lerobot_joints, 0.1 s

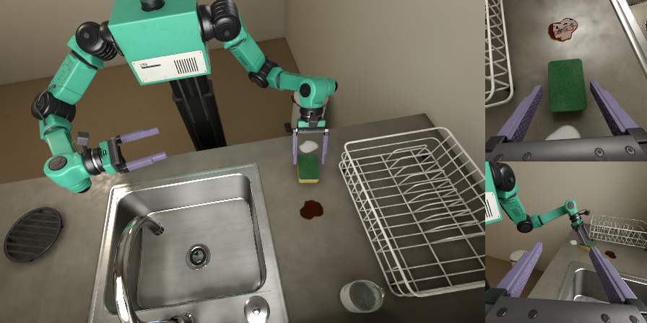R joints 49 50 -58 85 -32 77 -91, 418 -37 1148, -27 95 -13, 96 27 -3, 80. L joints -8 24 42 105 -132 86 -38, 436 398 957, 56 -10 -82, -17 -98 0, 80. Torso joints 837. Camera 847 182 1659, -54 0 -84, 14 99 -9
{"right_j1.pos": 49.0, "right_j2.pos": 50.0, "right_j3.pos": -58.1, "right_j4.pos": 84.7, "right_j5.pos": -31.6, "right_j6.pos": 77.1, "right_j7.pos": -90.6, "right_grip.pos": 100, "left_j1.pos": -7.8, "left_j2.pos": 23.5, "left_j3.pos": 41.9, "left_j4.pos": 104.8, "left_j5.pos": -132.5, "left_j6.pos": 85.8, "left_j7.pos": -38.4, "left_grip.pos": 100, "t1.pos": 837.5}

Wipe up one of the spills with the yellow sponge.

{"right_j1.pos": 49.0, "right_j2.pos": 50.1, "right_j3.pos": -58.0, "right_j4.pos": 84.8, "right_j5.pos": -31.6, "right_j6.pos": 77.1, "right_j7.pos": -90.6, "right_grip.pos": 100, "left_j1.pos": -7.5, "left_j2.pos": 22.7, "left_j3.pos": 40.1, "left_j4.pos": 102.4, "left_j5.pos": -133.6, "left_j6.pos": 82.7, "left_j7.pos": -39.3, "left_grip.pos": 100, "t1.pos": 837.5}
